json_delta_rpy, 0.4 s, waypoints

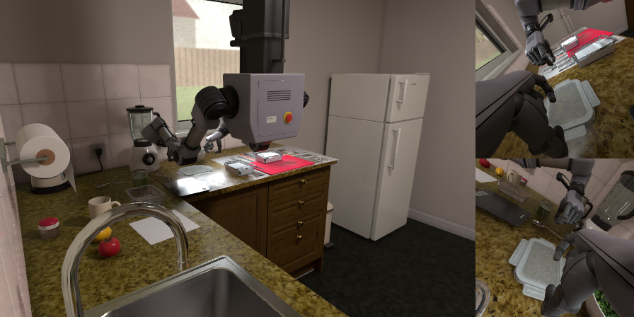R 581 -108 92, -7 22 -97, 17 96 21, 26, tips 15 18 108, 23 74 110, 5 43 75, -11 40 66, -27 38 59. L 582 109 92, -7 -22 -97, -16 96 -21, 25, tips 15 -19 108, 23 -74 109, 5 -44 74, -11 -40 66, -27 -38 60. Base. Camera -961 849 570, 77 -58 -27, -60 -80 0

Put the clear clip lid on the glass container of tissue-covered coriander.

{"right": {"position": {"x": 13.4, "y": 9.2, "z": -54.5}, "rotation": {"roll": 0.0, "pitch": 0.0, "yaw": -0.5}, "thumb": {"thumb_x": 0.0, "thumb_y": 0.1, "thumb_z": 0.1}, "index": {"index_x": 0.3, "index_y": -0.2, "index_z": 0.0}, "middle": {"middle_x": 0.0, "middle_y": 0.0, "middle_z": 0.1}, "ring": {"ring_x": 0.1, "ring_y": 0.1, "ring_z": 0.0}, "little": {"little_x": 0.0, "little_y": 0.0, "little_z": -0.3}}, "left": {"position": {"x": 14.1, "y": -14.0, "z": -53.7}, "rotation": {"roll": 0.0, "pitch": 0.0, "yaw": -0.5}, "thumb": {"thumb_x": 0.6, "thumb_y": -0.2, "thumb_z": -0.4}, "index": {"index_x": -0.2, "index_y": 0.7, "index_z": 0.0}, "middle": {"middle_x": 0.0, "middle_y": -0.5, "middle_z": -0.3}, "ring": {"ring_x": 0.0, "ring_y": 0.5, "ring_z": -0.4}, "little": {"little_x": 0.0, "little_y": 0.0, "little_z": 0.1}}, "base": {"forward": -0.2, "left": 0.2, "turn_left": 0.0}}
